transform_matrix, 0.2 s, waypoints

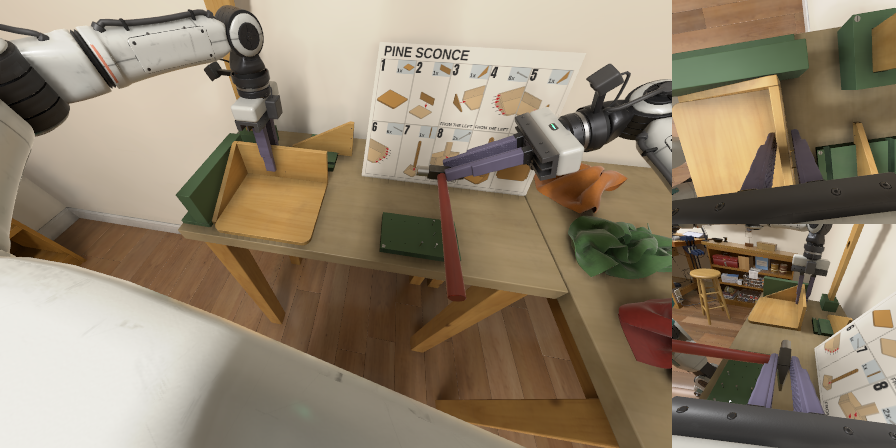R 558 -65 129, -16 85 -50, 98 19 0, 21. L 538 342 56, 0 0 -100, 99 16 0, 25. Base. Head 20 52. Camera 141 25 415, 58 21 -79, 34 -94 0
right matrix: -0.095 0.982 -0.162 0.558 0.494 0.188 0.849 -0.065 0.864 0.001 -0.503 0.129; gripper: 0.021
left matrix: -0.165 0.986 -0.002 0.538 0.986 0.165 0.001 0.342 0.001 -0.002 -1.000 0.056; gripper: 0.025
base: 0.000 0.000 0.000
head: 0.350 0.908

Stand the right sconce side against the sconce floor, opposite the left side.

right matrix: -0.088 0.982 -0.166 0.558 0.493 0.188 0.850 -0.065 0.866 -0.007 -0.501 0.130; gripper: 0.000
left matrix: -0.162 0.987 0.003 0.538 0.987 0.162 -0.003 0.342 -0.003 0.002 -1.000 0.055; gripper: 0.032
head: 0.348 0.908
